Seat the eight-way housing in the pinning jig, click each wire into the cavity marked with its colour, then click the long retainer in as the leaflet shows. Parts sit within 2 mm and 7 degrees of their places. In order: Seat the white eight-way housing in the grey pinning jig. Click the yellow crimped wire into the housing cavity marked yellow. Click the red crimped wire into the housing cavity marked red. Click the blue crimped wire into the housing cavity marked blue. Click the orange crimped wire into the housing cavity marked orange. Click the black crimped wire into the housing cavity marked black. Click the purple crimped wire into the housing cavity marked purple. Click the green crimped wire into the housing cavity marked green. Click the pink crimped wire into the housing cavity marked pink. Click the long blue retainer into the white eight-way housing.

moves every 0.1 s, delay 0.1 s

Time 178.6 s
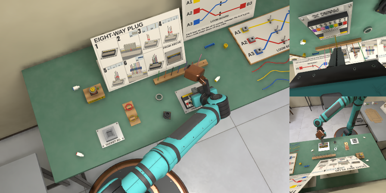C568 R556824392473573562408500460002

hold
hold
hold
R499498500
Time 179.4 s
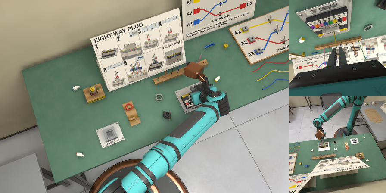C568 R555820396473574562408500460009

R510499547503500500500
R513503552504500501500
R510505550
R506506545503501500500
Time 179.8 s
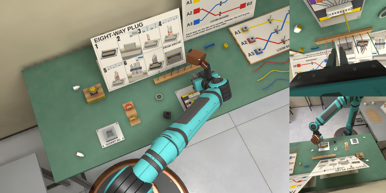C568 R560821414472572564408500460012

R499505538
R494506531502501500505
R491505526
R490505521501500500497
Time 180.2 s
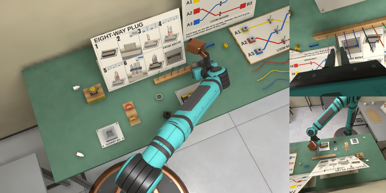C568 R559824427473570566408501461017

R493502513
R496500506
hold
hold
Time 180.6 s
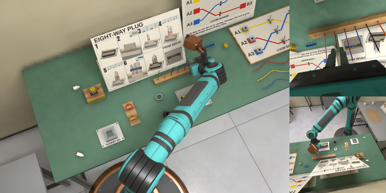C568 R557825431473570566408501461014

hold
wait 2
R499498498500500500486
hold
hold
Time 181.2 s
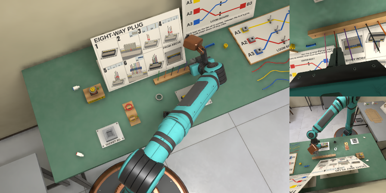C568 R557825430473570566408501461002

R500499499
R500497499
R500494499
R499490499
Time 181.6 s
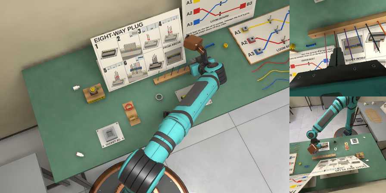C568 R557825430473570566408501461001

R499487499
R499482499
R499476498
R495475488
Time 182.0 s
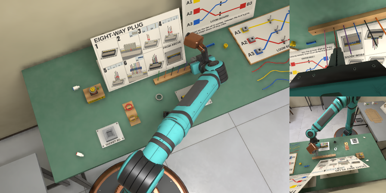C568 R557819430473570566408501461001

R490480471499500500500
R485486455498500500500
R483491446
R485495445498500499500
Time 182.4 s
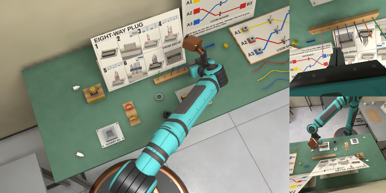C568 R553813417473571565408501461001

R488497447498500499500
R494498451497500500500
R502499456
R508501462
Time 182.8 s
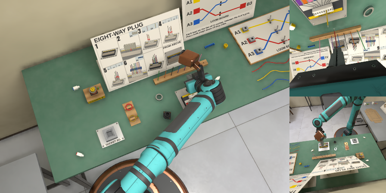C568 R550813399474573563408500461001

R510502469
R509504478
R505506488
R502507495
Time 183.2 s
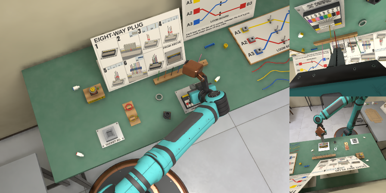C568 R553814391473573563408500461001

hold
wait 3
R500499499
R500500499
R500502499
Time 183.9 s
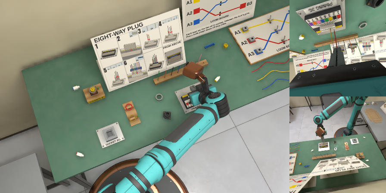C568 R554816391473573563408500461001

R500503499
R500504499
R499505499
R499505499
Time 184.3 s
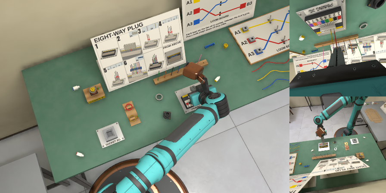C568 R554817391473573563408500461001

R499505499500500499500
R499505499
R499506499
R499506499
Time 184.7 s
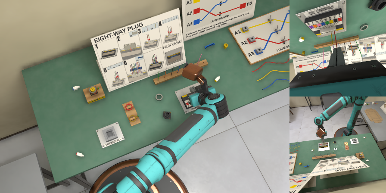C568 R554819391474573563408500461001

R500505499
hold
R499502499
R499500499500500500500
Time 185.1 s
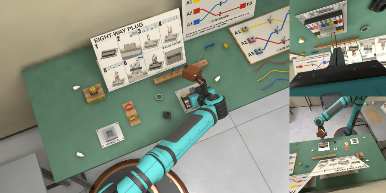C568 R554821390474573563408501461001

R499498499
R499496499
R499495499
hold
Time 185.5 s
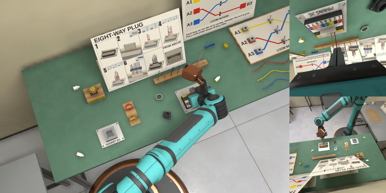C568 R553820390474573563408501461001

hold
R500499499
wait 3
R499500499
R499502499500500500515
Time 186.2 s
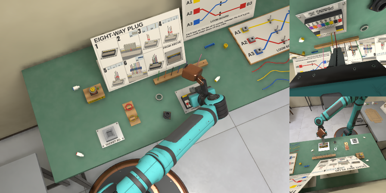C568 R554820390474573563408500461001

R499502499500500500508
hold
hold
R499497501
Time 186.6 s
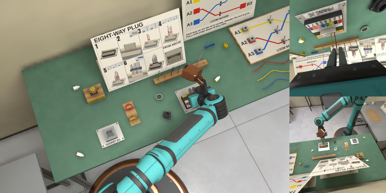C568 R553821390474573563408500461009

R496492508
R492487518501500501503
R487492532502500501500
R483500543503500501500
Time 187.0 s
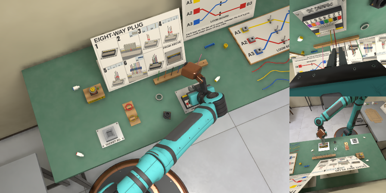C568 R552818395474573563408500461012

R481508549503499501500
R481510548503499501500
R483509541
R484507535502500501505
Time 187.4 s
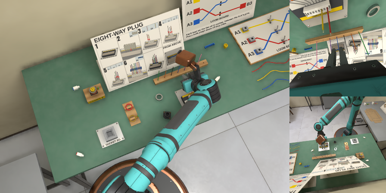C568 R545821412472571565408500461012

R487506529
R489506524
R492504515501500500497
hold
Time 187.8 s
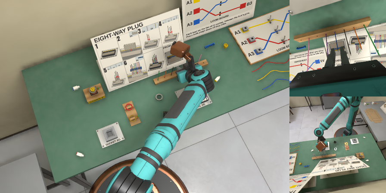C568 R541824423472570565408500461017

hold
hold
hold
hold
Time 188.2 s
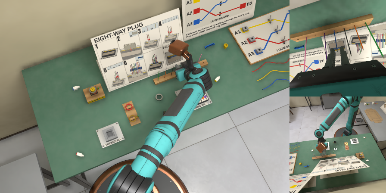C568 R541824423472570566408500461014

hold
hold
R500498499500500500486
hold
hold
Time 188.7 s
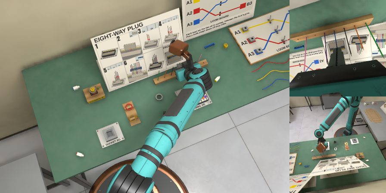C568 R541824423472570566408500461002

R499499499
R499497499
R499495499
R499490499
R499487499
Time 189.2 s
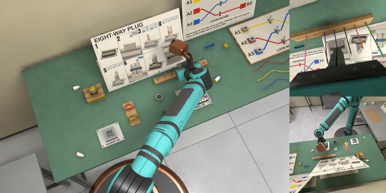C568 R541823423472570566408500461002

R500481498
R501474497
R508474487499500500500
R519480472498500499500
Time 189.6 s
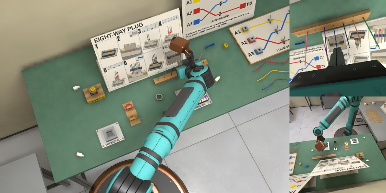C568 R541815422472570566408500461002

R529488459498500499500
R533493453497500499500
R531495453
R526498456498500499500
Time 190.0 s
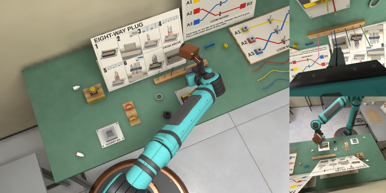C568 R552812407472572564408500461002

R520500460
R514502466
R510504474
R505507485
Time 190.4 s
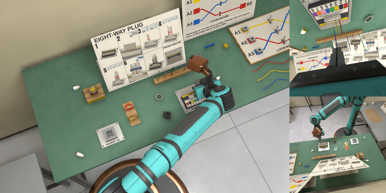C568 R559813395473572563408500461002

R502507493
hold
hold
hold
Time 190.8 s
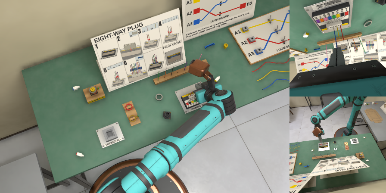C568 R559815393473573563408500461002

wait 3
R499501499
R499503499
R500505499
R500505499
R500505499
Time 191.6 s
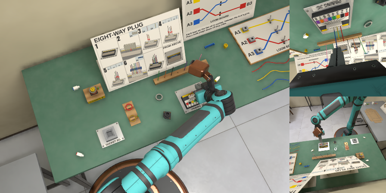C568 R559816393473573563408500461002

R499505499
R499505499
R499505499
R499505499
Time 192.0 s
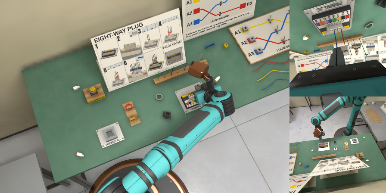C568 R559818393473573563408500461002

R499505499
R499504499
hold
R500500499499500500500
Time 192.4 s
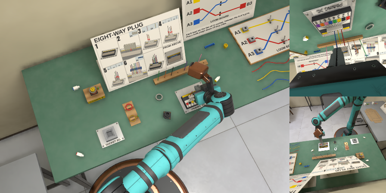C568 R559820393473573563408500461002

R499498499
R499496499
hold
R499496499
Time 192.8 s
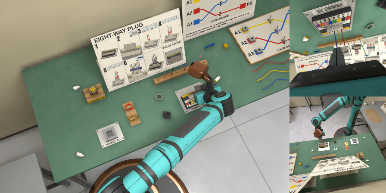C568 R559819393473573563408500461002

hold
hold
hold
R500500499
R500502499500500500514
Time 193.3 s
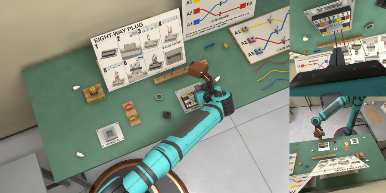C568 R559819393473573563408500461002

R500502499500500500508
hold
hold
R498497500
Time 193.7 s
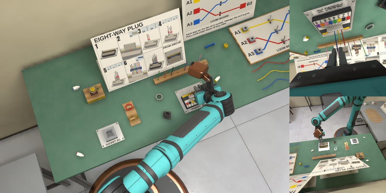C568 R559820393473573562408500461009

R496490505
R491482512501500500500
R477484516
R461491517502500500503
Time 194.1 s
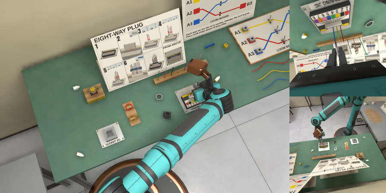C568 R556816397473573563408500461009

R447499516503500501500
R442502517504500501500
R444504518
R450505520503500501500
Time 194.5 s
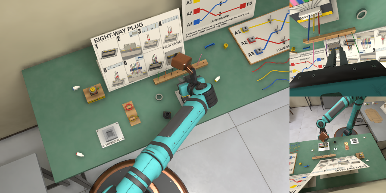C568 R537816403473571565408500461012

R462506522
R473507524501500501505
R482506525
R488505523501500500497
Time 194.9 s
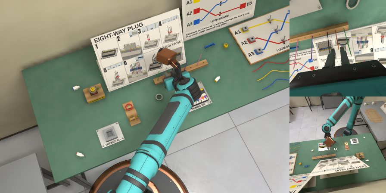C568 R526819412472570566408500461017

R493503514501500500500
R497501506
hold
hold
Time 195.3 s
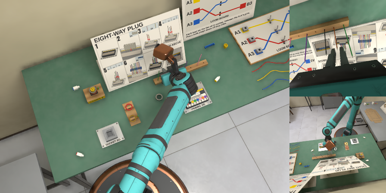C568 R524820416472570566408500461014

hold
hold
hold
R499499499500500500486
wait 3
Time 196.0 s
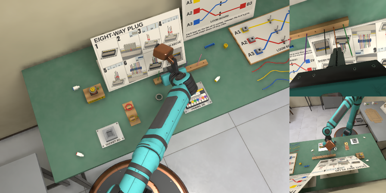C568 R524820416472570566408500461001

R500497499
R500495499
R500491499
R500487499
R500481499
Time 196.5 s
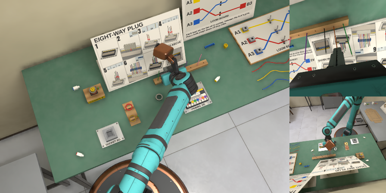C568 R524818416472570566408500461001

R502474498
R513474495
R532481490499500500500
R548489486498500499500
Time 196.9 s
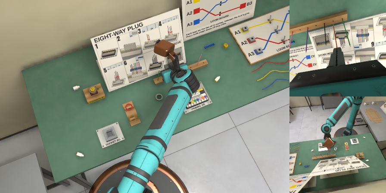C568 R527810415472570566408500461001

R557495483497500499500
R557496482
R556496479498500499500
R549497476498500499500
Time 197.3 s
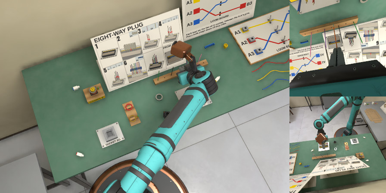C568 R546808410473572564408500461001

R539499470
R527500467
R518501468
R510503475
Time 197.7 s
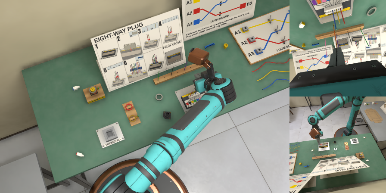C568 R560808399473572563408500461001

R505507485
R502507493
hold
hold
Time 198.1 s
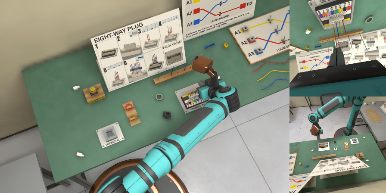C568 R562810394473573563408500461001

R499499499
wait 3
R499499498
R499500498
R499502498
R499504499
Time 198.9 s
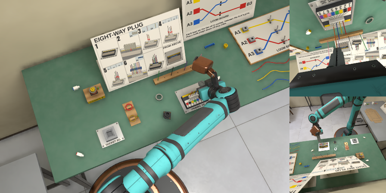C568 R562811394473573563408500461001

R499505499
R499505499
R499505499
R499506499499500499500
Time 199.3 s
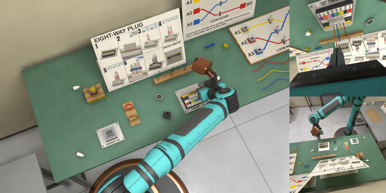C568 R562813394473573563408500461001

R499506499
R499505499
R500505499
R500503499
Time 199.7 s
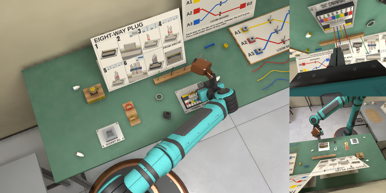C568 R562815394474574562408500461001

R500503499
R499501499
R499499500
R499497500500500500500
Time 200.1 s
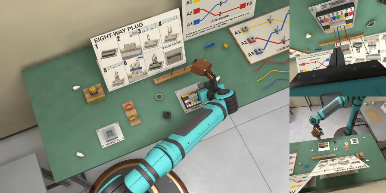C568 R562816394474573563408500461001

R499495499
hold
hold
hold
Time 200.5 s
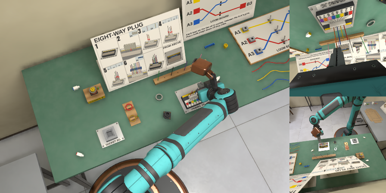C568 R562815394473573563408500461001

hold
R499500499
R499502499500500500514
R499502499500500500508
R499499501
R496492507
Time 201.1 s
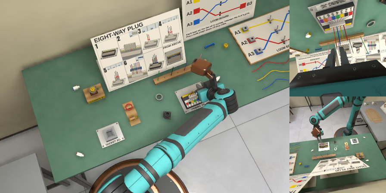C568 R562816394473573562408500461009

R491487514
R478490519501500501500
R465497520502500501504
R453504521503500501500
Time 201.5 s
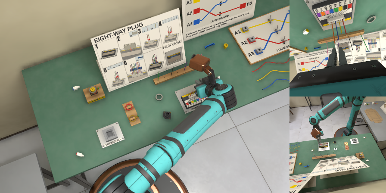C568 R558813400473573563408500461011

R449507522504500501500
R454508523
R461508523503500501500
R472507524
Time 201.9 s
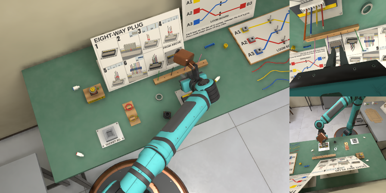C568 R541816408473571565408500461013

R479506525502500501504
R485506524
R489505521501500500497
R493503513
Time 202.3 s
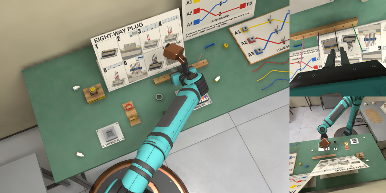C568 R533819417472570566408500461017

hold
hold
hold
hold
